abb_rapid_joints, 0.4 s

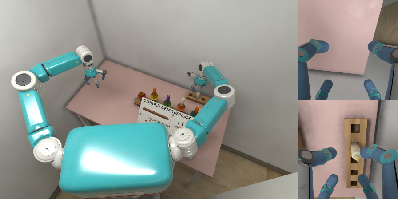R joints 72 67 -88 61 104 -72 81, 529 -509 161, 0 1 -100, 26 -97 -1, 49, tips 0 -31 123, 32 0 123, 0 31 124, -31 0 123. L joints 101 49 -86 86 -73 86 -101, 504 170 334, 1 0 -100, -92 -39 -1, 78, tips 0 45 123, 45 0 123, 0 -45 123, -45 0 123. Torso joints 547. Base. Camera -198 -112 1177, 54 -4 -84, -7 -100 0
T_ROB_R: MoveAbsJ [72.4,67.5,-88.1,60.6,104.1,-71.8,80.6], vmax, fine, tool0;
T_ROB_R: g_MoveTo 49.4;
T_ROB_R: Set_thumb [0.0,-31.3,123.0];
T_ROB_R: Set_index [31.9,0.0,123.3];
T_ROB_R: Set_middle [0.0,31.5,123.6];
T_ROB_R: Set_ring [-31.4,0.0,123.1];
T_ROB_L: MoveAbsJ [100.6,49.1,-85.7,86.3,-72.5,85.5,-101.1], vmax, fine, tool0;
T_ROB_L: g_MoveTo 77.6;
T_ROB_L: Set_thumb [0.0,45.5,122.9];
T_ROB_L: Set_index [45.0,0.0,122.8];
T_ROB_L: Set_middle [0.0,-45.5,123.0];
T_ROB_L: Set_ring [-45.1,0.0,122.9];
Set_torso [547.3];
Set_base [0.0,0.0,0.0];

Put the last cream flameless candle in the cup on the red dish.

T_ROB_R: MoveAbsJ [69.6,63.9,-87.0,50.9,105.1,-71.2,73.7], vmax, fine, tool0;
T_ROB_R: g_MoveTo 49.2;
T_ROB_R: Set_thumb [0.0,-31.2,122.8];
T_ROB_R: Set_index [32.0,0.0,123.2];
T_ROB_R: Set_middle [0.0,31.6,123.5];
T_ROB_R: Set_ring [-32.0,0.0,123.1];
T_ROB_L: g_MoveTo 77.9;
T_ROB_L: Set_thumb [0.0,45.6,122.9];
T_ROB_L: Set_index [45.3,0.0,122.9];
T_ROB_L: Set_middle [0.0,-46.0,123.0];
T_ROB_L: Set_ring [-45.4,0.0,123.0];
Set_base [-0.1,0.0,0.0];
